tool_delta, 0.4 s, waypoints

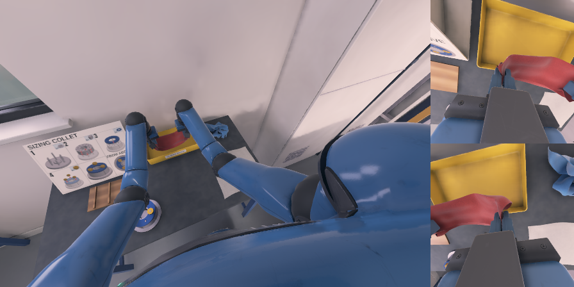R -168 685 564, -13 98 15, 91 6 41, 7. L -335 685 495, -4 98 20, 91 -5 41, 9. Base. Camera 848, 0 81 58, 100 0 0

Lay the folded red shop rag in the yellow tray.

R565500503500500500497 L566501504500500501497 B500500500
